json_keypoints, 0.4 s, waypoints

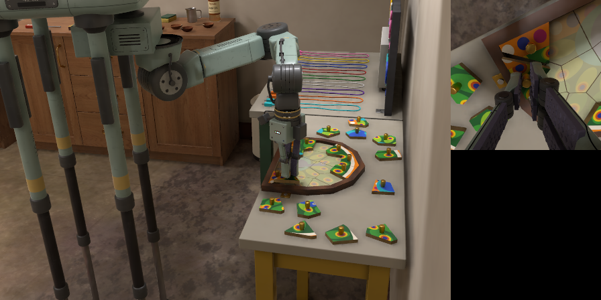R 554 -201 53, 0 -1 -100, 64 77 0, 9. Base. Camera 447 -1404 707, -4 90 -44, 100 2 -5
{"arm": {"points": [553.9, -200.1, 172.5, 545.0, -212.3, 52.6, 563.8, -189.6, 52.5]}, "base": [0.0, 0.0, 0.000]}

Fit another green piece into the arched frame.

{"arm": {"points": [553.8, -200.6, 170.5, 547.8, -208.1, 50.5, 561.1, -193.2, 50.6]}, "base": [0.4, 0.0, 0.000]}
